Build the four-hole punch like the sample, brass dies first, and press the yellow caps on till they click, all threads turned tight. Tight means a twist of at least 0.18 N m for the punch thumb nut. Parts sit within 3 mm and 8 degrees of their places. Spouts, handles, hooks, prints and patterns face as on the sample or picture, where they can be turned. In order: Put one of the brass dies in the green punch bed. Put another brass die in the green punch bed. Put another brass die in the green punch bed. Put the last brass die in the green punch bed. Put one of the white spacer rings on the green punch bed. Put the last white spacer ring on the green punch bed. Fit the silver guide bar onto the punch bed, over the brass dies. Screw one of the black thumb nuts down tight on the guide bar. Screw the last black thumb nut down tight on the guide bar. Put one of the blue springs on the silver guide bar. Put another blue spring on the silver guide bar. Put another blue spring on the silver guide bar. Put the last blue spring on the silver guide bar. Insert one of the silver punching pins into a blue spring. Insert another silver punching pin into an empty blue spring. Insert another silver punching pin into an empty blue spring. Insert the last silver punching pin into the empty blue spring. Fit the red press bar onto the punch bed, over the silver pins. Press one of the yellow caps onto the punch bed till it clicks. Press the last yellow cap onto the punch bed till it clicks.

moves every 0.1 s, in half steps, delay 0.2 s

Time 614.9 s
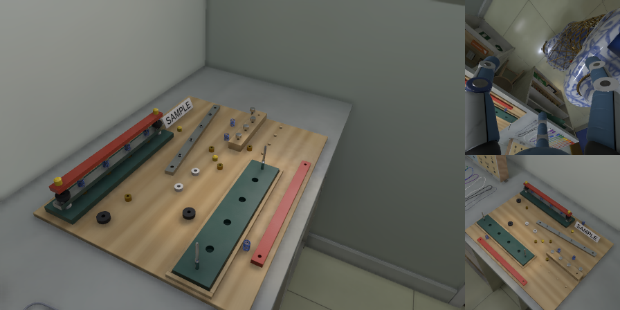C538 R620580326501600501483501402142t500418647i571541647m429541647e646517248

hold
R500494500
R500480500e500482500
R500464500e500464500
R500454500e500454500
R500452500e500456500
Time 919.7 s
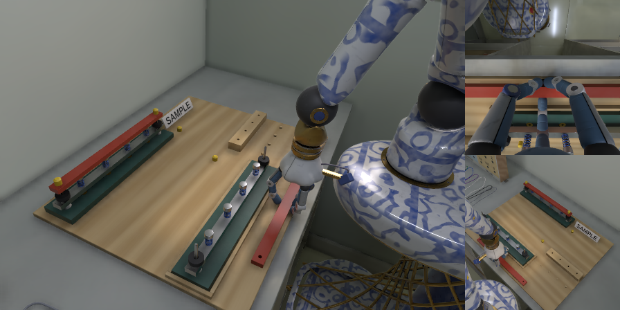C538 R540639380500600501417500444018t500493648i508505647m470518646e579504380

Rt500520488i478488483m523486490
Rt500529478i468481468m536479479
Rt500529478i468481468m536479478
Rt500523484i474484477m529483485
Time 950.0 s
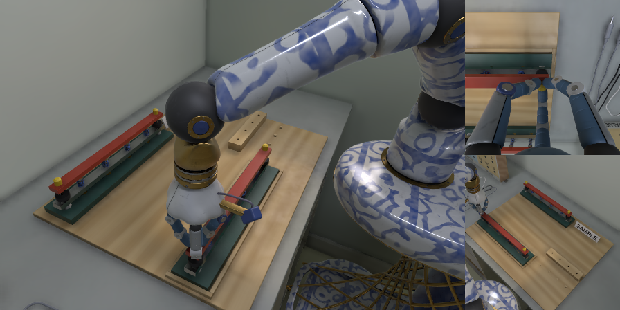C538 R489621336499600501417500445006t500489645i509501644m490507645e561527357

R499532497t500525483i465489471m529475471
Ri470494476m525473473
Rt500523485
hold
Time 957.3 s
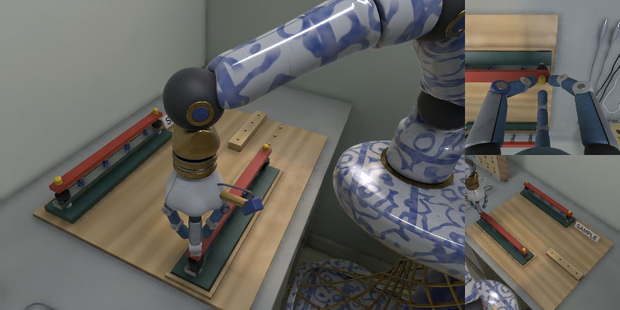C538 R489616336500600501417500445022t500480646i517509646m484510646e563525359

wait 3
R502502501t500504500i496498500m504498500
R501504503
Rt500504500i496498500m504498500
Rt500505500i496498500m504497500
Ri496498500m504497500
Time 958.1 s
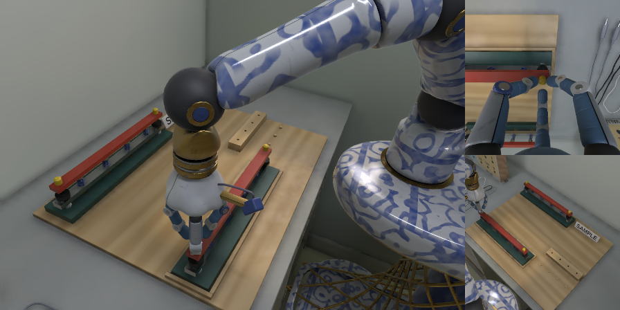C538 R489616336500600501417500445015t500484646i513508646m487508646e562525359

Rt500505500i496498500m504497500
Rt500505500i496498500m504498500
Rt500505500i496497500m504498500
Rt500505500i496497500m504498500
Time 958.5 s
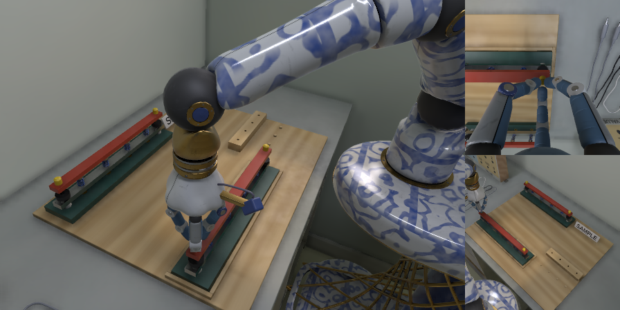C538 R489616336500600501417500445004t500490646i509505647m491505647e562525359

R500502500t500504500i495497500m504498500
R500504500t500504498i494497497m506496497
R500506500t500505497i493496496m507496496
Rt500508496i491494494m510494494
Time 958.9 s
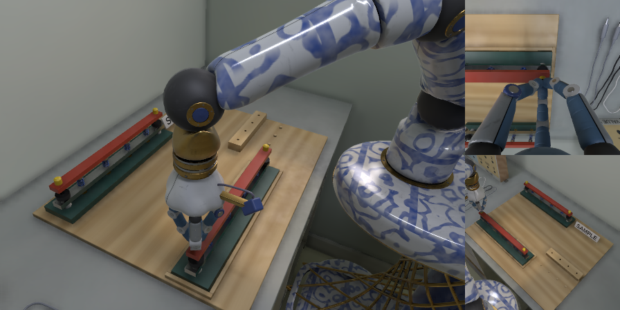C538 R489617336500600501417500445000t500493648i507504648m493504648e562525358

R502504501
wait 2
R500506500
R500510500
R502516501
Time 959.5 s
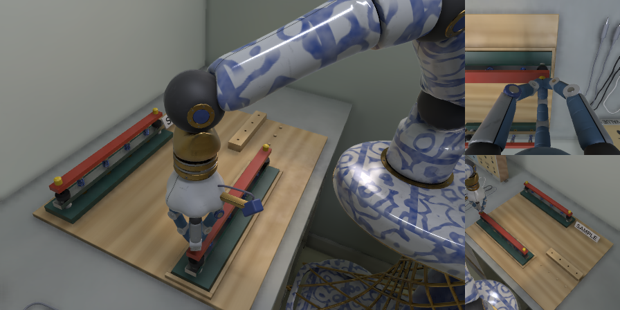C538 R489617336500600501417500445000t500494647i507504647m494504647e562525358

R502520501
R502524501
R500528500
R499532502
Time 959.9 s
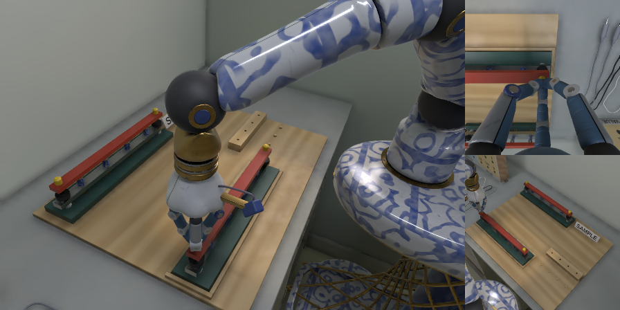C538 R489617336499600501417499445000t500494647i507504647m494504647e562525358

R499536502
R498540499
R498544499
R496504499
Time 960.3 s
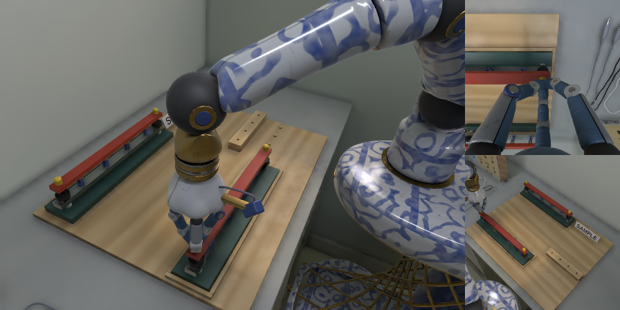C538 R489618336499600501417500445000t500495646i507506648m494506648e562526358

R496502499
hold
hold
Rt500508496i489493494m510493494
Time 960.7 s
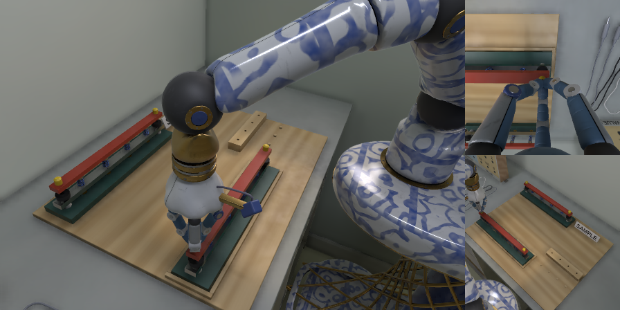C538 R489617336500600501417500445000t500494647i507505647m494505648e562526359

Rt500507497i490494495m509493495
R502502501t500506497i491494495
R502488501t500499499i497498497m502497497
R503466503t500487500i509505499m490504499
R508438514t500483499i518510499m482510499
R517420528t500481500i517510500m483510500
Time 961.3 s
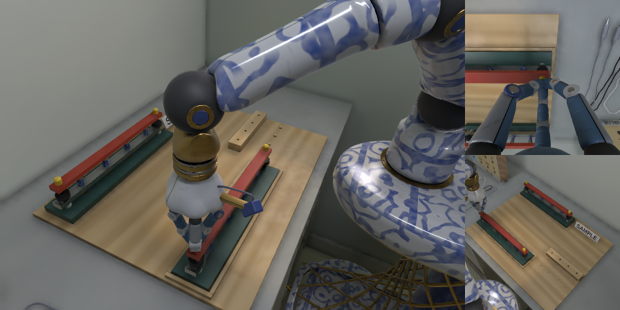C538 R489616336500600501417500445000t500492647i507504647m493504647e563524359

R531424548
R542440563
R545454568
R540464564
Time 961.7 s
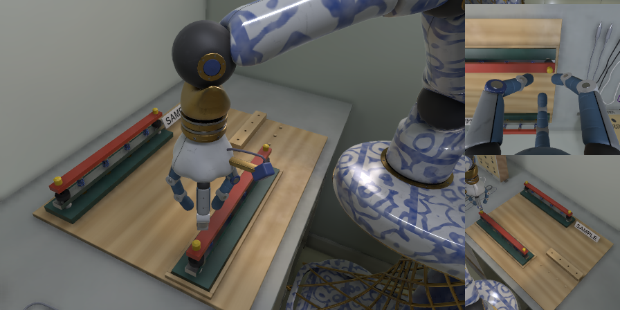C538 R493601343499600501417500445039t500472647i524514646m476514647e571514366

R531474548
R518484531
R510492514
hold
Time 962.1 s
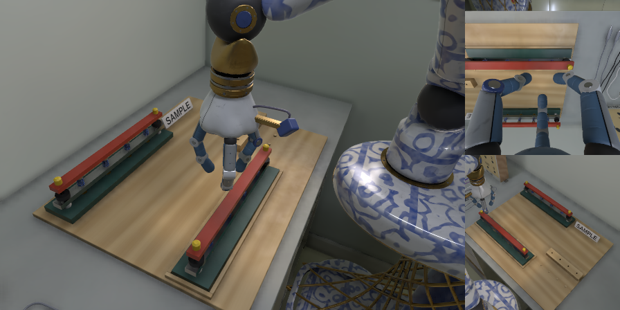C538 R501594355499600500417500445041t500471647i525515646m475514647e578507373

hold
hold
hold
hold
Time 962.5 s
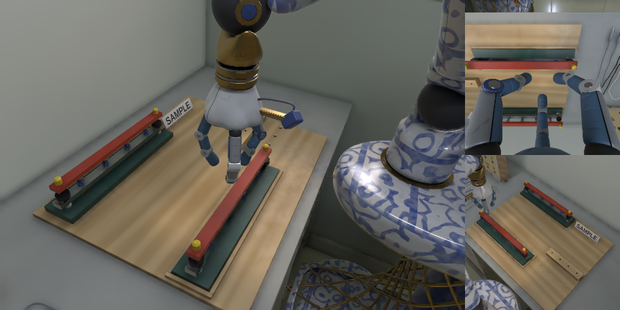C538 R501593356500600501417500445041t500471647i525515646m475514647e578507374

hold
hold
hold
hold
